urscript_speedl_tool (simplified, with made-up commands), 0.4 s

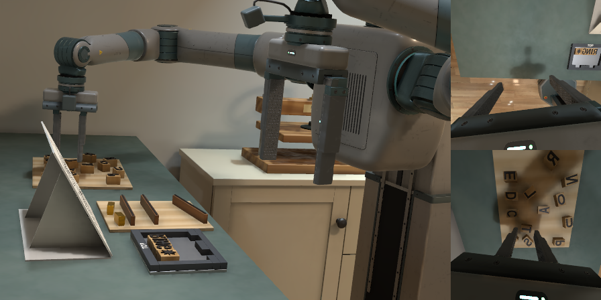R -358 402 1718, 0 100 0, 99 0 10, 44. L 115 205 955, 0 100 0, -47 0 88, 128. Base. Camera 467, 2 20 98, 100 -9 0

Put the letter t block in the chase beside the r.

right: speedl(in_tool([0.002, 0.001, 0.052, 0.00, 0.00, -0.02]), a=5)
right: rq_move(173)
left: speedl(in_tool([0.000, -0.001, 0.000, 0.00, 0.00, 0.00]), a=5)
left: rq_move(0)
set_base([0.000, 0.000, 0.000])
